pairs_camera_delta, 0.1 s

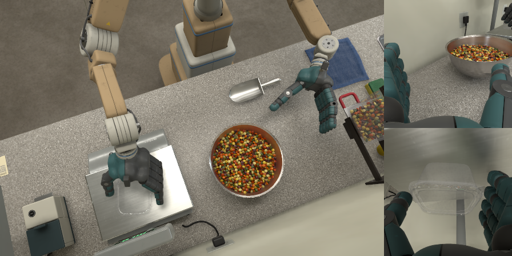R -182 195 913, -1 72 69, 100 -5 6, 134, tips 0 -81 180, 43 78 184, 14 78 184, -14 78 184, -43 78 184. L 380 -46 987, -39 91 -16, -92 -37 17, 156, tips 0 97 180, 43 -93 183, 14 -93 183, -14 -93 183, -43 -93 183. Camera 1099, 1 -25 -97

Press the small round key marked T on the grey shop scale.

R: position x=+0 y=-18 z=-22 grip=+12 thumb thumb_x=+0 thumb_y=-6 thumb_z=+0 index index_x=+0 index_y=+6 index_z=+0 middle middle_x=+0 middle_y=+6 middle_z=+0 ring ring_x=+0 ring_y=+6 ring_z=+0 little little_x=+0 little_y=+6 little_z=+0 | L: position x=+0 y=+0 z=+0 rotation rx=-0.1 ry=+0.0 rz=+0.0
